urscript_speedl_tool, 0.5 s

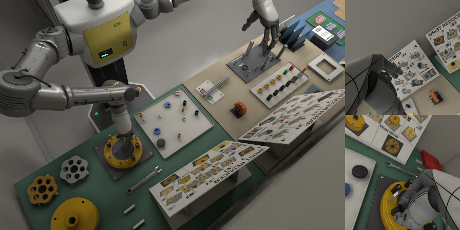R -152 960 399, -1 100 0, 27 0 -96, 6, tips 16 34 134, 17 63 136, 7 48 69, -11 46 62. L 334 620 656, 0 100 0, -60 0 80, 104, tips 9 10 133, 25 -112 135, 7 -113 135, -11 -113 131. Base. Camera 1025, 4 88 46, 100 -4 0

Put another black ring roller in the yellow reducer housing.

speedl(in_tool([-0.001, -0.001, 0.012, 0.00, 0.00, 0.00]), a=5) # right
rq_move(255) # right
set_thumb([0.000, 0.000, 0.000]) # right
set_index([0.000, 0.000, 0.000]) # right
set_middle([0.000, 0.000, 0.000]) # right
set_ring([0.000, 0.000, 0.000]) # right
speedl(in_tool([0.000, 0.000, 0.000, 0.00, 0.00, 0.00]), a=5) # left
rq_move(0) # left
set_thumb([0.000, 0.000, 0.000]) # left
set_index([0.000, 0.000, 0.000]) # left
set_middle([0.000, 0.000, 0.000]) # left
set_ring([0.000, 0.000, 0.000]) # left
set_base([0.000, 0.000, 0.000])
